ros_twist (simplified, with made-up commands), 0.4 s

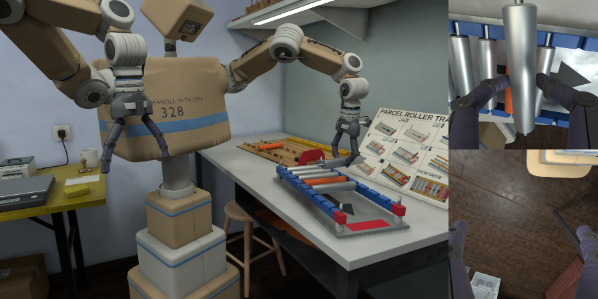R 270 -278 245, 0 0 -100, 0 100 0, 126, tips 0 -74 146, 0 74 147. L 448 359 135, -10 5 -99, 91 -40 -11, 25, tips 0 20 146, 0 -21 146. Base. Camera 887 -587 428, -71 66 -24, 69 72 -3

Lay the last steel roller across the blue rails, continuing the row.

right_twist: {linear: {x: 0.000, y: -0.001, z: 0.000}, angular: {x: 0.00, y: 0.00, z: 0.00}}
right_gripper: {position: 0.126}
right_thumb: {thumb_x: 0.000, thumb_y: 0.000, thumb_z: 0.000}
right_index: {index_x: 0.000, index_y: 0.000, index_z: 0.000}
left_twist: {linear: {x: 0.000, y: -0.001, z: 0.000}, angular: {x: 0.00, y: 0.00, z: 0.00}}
left_gripper: {position: 0.011}
left_thumb: {thumb_x: 0.000, thumb_y: 0.000, thumb_z: 0.000}
left_index: {index_x: 0.000, index_y: 0.000, index_z: 0.000}
cmd_vel: {linear: {x: -0.009, y: -0.030}, angular: {z: -0.317}}
